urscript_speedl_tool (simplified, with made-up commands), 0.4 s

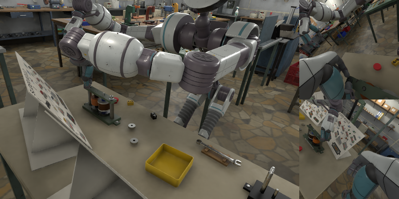R -396 310 1142, 0 100 0, -37 0 -93, 51, tips 21 22 153, 30 93 155, 6 94 154. L -254 400 850, -1 100 0, 16 0 -99, 5, tips 24 -40 133, 27 -77 135, 9 -54 92. Base. Camera 514, 3 47 88, 100 -7 0

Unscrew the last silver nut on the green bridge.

right: speedl(in_tool([0.000, 0.000, 0.000, 0.00, 0.00, 0.00]), a=5)
right: rq_move(147)
right: set_thumb([0.000, 0.000, 0.000])
right: set_index([0.000, 0.000, 0.000])
right: set_middle([0.000, 0.000, 0.000])
left: speedl(in_tool([0.004, -0.009, 0.000, 0.02, 0.01, 1.98]), a=5)
left: rq_move(243)
left: set_thumb([0.000, 0.000, 0.000])
left: set_index([0.000, 0.000, 0.000])
left: set_middle([0.000, 0.000, 0.000])
set_base([0.000, 0.000, 0.000])
